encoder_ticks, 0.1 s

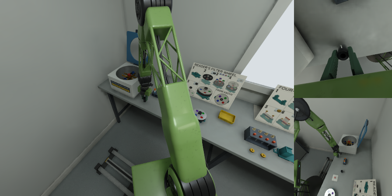R joints -4 44 124 1 12 47, 715 51 39, 0 0 -100, -68 -73 0, 28. Torso joints 672. Base. Head -12 46. Camera 20 178 794, 68 -14 -72, -21 -98 0
1997,2544,3456,2055,2190,2578,28,672,0,0,2048,1912,2572

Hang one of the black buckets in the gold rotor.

1996,2507,3422,2053,2260,2582,18,672,0,0,2048,1914,2571
